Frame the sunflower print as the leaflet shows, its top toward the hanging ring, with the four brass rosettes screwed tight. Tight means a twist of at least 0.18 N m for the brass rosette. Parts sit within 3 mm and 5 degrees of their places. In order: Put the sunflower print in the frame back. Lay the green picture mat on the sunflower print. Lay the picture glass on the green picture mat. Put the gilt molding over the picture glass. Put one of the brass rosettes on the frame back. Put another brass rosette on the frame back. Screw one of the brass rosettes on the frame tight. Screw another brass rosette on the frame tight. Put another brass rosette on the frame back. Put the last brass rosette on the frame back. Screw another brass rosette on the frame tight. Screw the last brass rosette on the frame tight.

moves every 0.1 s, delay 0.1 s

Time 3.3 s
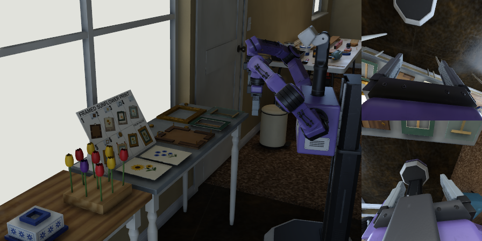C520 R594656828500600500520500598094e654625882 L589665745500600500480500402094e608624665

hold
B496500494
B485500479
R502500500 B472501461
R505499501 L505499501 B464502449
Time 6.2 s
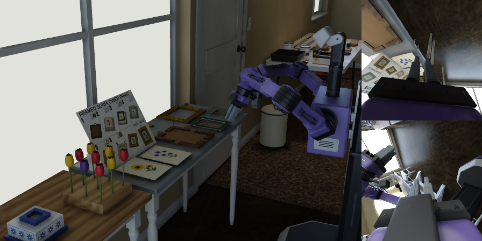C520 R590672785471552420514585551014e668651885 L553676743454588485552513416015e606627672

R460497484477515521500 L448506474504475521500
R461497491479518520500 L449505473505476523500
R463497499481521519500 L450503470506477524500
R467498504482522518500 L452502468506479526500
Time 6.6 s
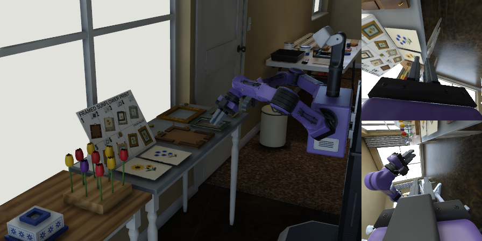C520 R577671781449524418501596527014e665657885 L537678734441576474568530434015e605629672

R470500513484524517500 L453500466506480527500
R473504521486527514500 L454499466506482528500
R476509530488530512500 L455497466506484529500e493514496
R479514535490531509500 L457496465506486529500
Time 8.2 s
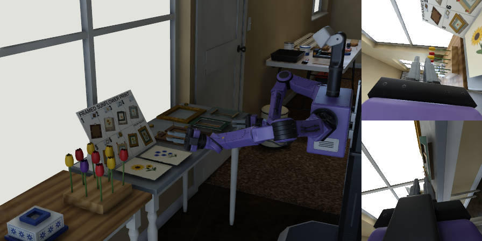C520 R572710828409511539510599495014e649660874 L488676692404477486479596482015e603654657

R495514512499505497500 L503541490503530494500
R495507506 L509549489502528488500
R497503503 L513554485500526482500
R498502501 L516557482499523478500
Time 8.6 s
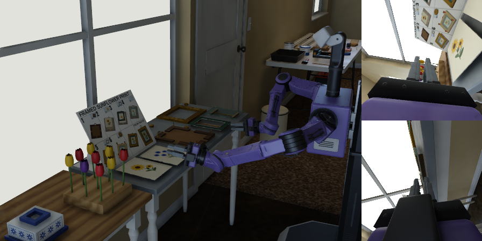C520 R570715832412515544513599493014e648663873 L489691689404484521482598493015e611663649

R499501501 L514555482499518477500
L510550485499514479500
L502538492499509485500
L495526498499506490500e484492511
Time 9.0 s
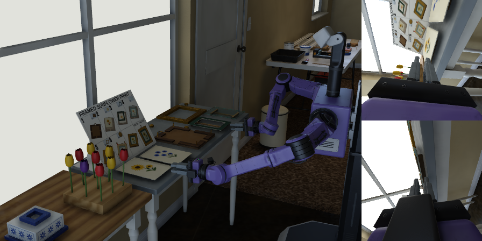C520 R570715832412515545513599493014e648663873 L493710683410509542507600494015e617667645

L493515503
L494508504
L496503502
hold
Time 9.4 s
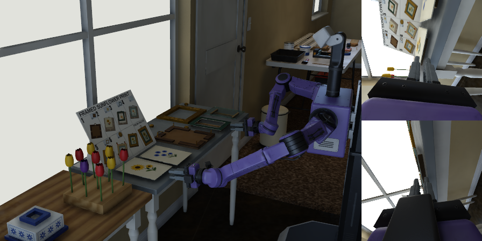C520 R570715832412515544513599493014e648663873 L491715683412515546513599493015e612665648

hold
L500501500
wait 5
L496501502
L492501504
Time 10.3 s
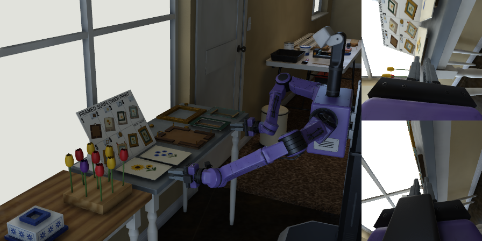C520 R570715832412515545513599493014e648663873 L491715683412515545513599493015e610664649

L488501506
L487501507
L487500507
L488501507
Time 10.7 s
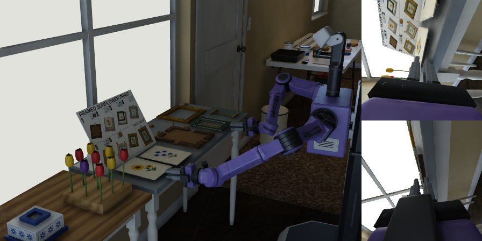C520 R570715832412515545513599493014e648663873 L486716686412515546513599493015e605663654

L489500506
L491500505
L495500503
L497500501
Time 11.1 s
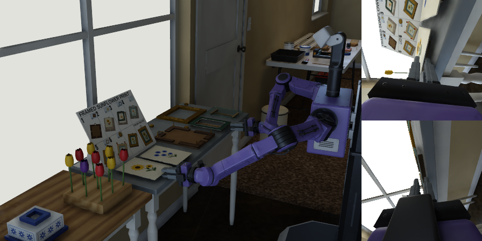C520 R570715832412515544513599493014e648663873 L483716688412515545513599493015e602663657

hold
L500501501500500499500
hold
L501500500500500500485
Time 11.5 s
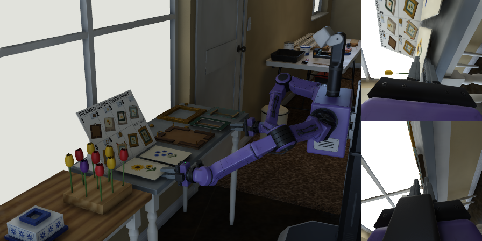C520 R570715832412515544513599493014e648663873 L482716688412515545513599493015e601663658

hold
L500500500
hold
hold
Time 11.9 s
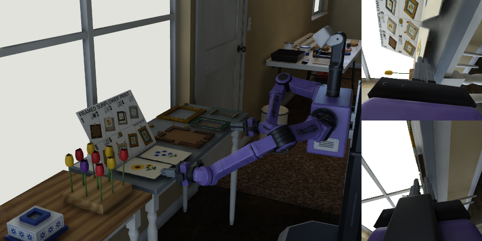C520 R570715832412515545513599493014e648663873 L482715688412514545513599493002e601663657

hold
hold
hold
L500502500
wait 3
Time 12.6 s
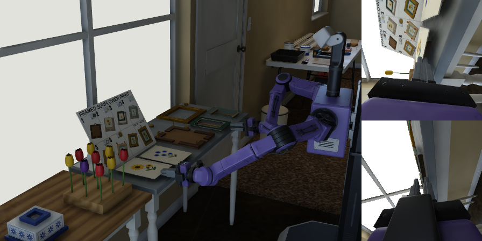C520 R570715832412515544513599493014e648663873 L482715688412514545512599494002e601663658

L500499500
L500496500
L500491499
L501485500
L504477501
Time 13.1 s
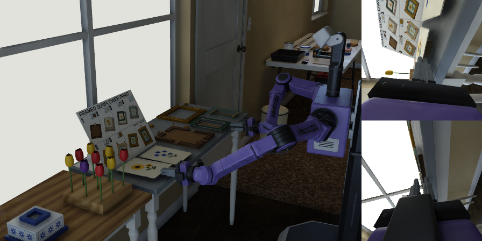C520 R570715832412515545513599493014e648663873 L482714688412514546513599494002e602662657

L507472504
L512472511
L516476520
L519483530e519511482
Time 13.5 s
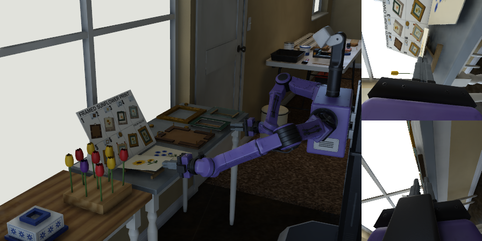C520 R570715832412515545513599493014e648663873 L485704690412515545513599493001e609659651

Re501503501 L520490535500500500500
L521494539
L523497544e502497499
L525498549e496484505
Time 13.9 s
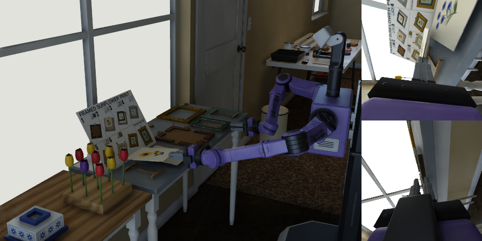C520 R570715832412515545513599493014e648664873 L491700701412515545514599493001e613664647

L527499552e490473512
L528501554499500499500e487469517
L529500555e484467523
L530500556
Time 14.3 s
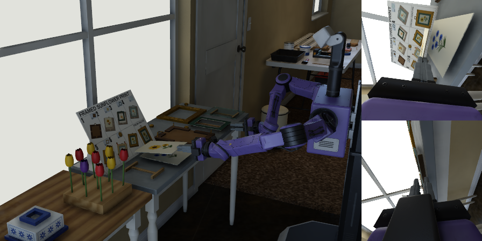C520 R570715832412515545513599493014e648664873 L501700722412516545514599493001e609652653

L530500557
L530500558
L529500558
L530500558
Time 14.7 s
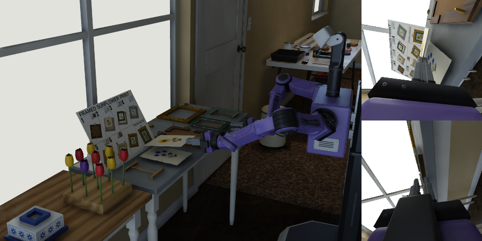C520 R570715832412515545513599493014e648664873 L511699741412516545514599493001e603644662

L529499558500500499500
L529500557
L526501554
L522503550
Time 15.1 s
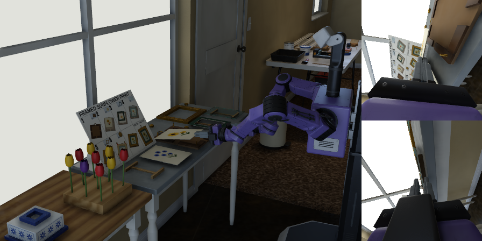C520 R570715832412515545513599493014e648664873 L521699762412517544515599493001e596637678

L515506544499500499500
L509509539499500498500
L504510531499501498500
L501510524
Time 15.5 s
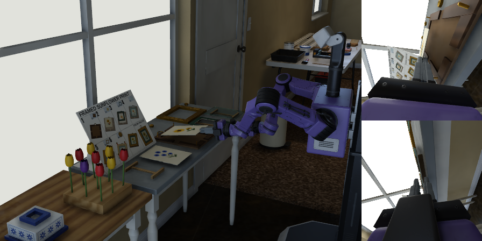C520 R570715832412515545513599493014e648664873 L526701779412519544517598492001e591635695

L499508516499501499500
L499505510
L500503505
hold
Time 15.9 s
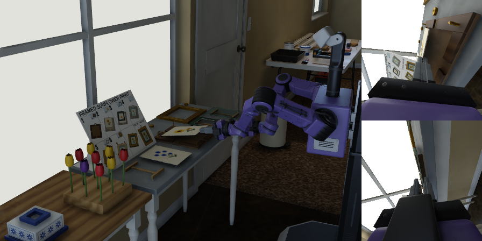C520 R570715832412515545513599493014e648664873 L526704787413521545518598490001e590637702

hold
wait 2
L500500500500499500500
hold
hold
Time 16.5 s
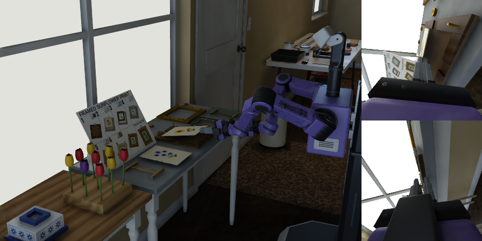C520 R570715832412515544513599493014e648664873 L526704787413521544518598490001e590637702

hold
L500502500
L500504501
L500506501
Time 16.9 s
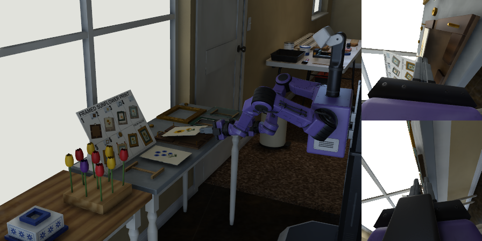C520 R570715832412515545513599493014e648664873 L526705787413521544518598491001e589637703

L499507501501500501500
L499507501
L498506501
hold
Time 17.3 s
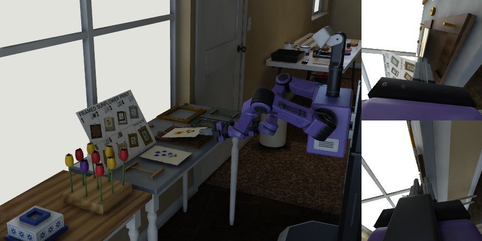C520 R570715832412515544513599493014e648664873 L526707787412520544518598491001e589639704

L498502500500500500513
L499502500499500499500
L500502500499500498500
L500502500498500496500
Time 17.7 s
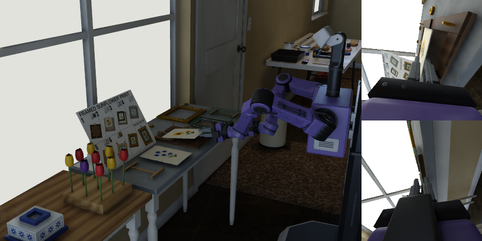C520 R570715832412515544513599493014e648664873 L525708788413521544519598491014e588639704

L501502500498500495500
L500502500497500495500
L501503500497500494500
L500505500495500491500
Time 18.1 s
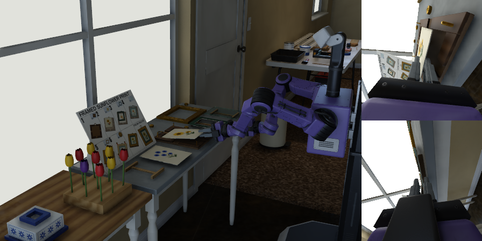C520 R570715832412515545513599493014e648664873 L525709788414528543525596488014e589638703

L500508500493500488500
L500510500492500486500
L501510500492500485500
L501509500493500485500
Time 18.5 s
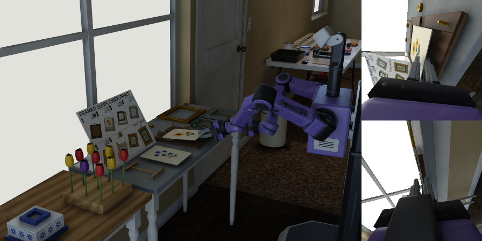C520 R570715832412515545513599493014e648664873 L525711788419543540538590481014e590635703

L503508499494500487500
L505505498496500491500
L508503496
L508501495
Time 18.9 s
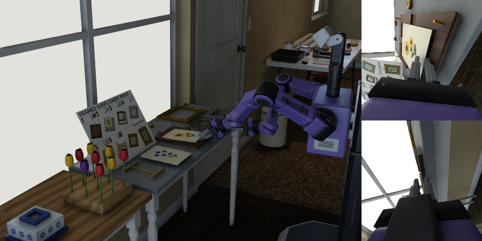C520 R570715832412515545513599493014e648664873 L527714787427557537551582475014e593631705

L507501495499500500500
L504500497
hold
hold
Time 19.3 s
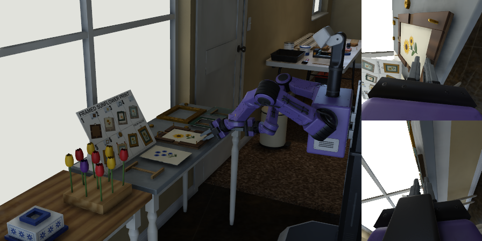C520 R570715832412515544513599493014e648664873 L529714786427557537551582474014e593630704

hold
R496501502 L501498500
R492501505 L502495499
R489501507 L505489496500499499500
R488501508 L507485490501498497531
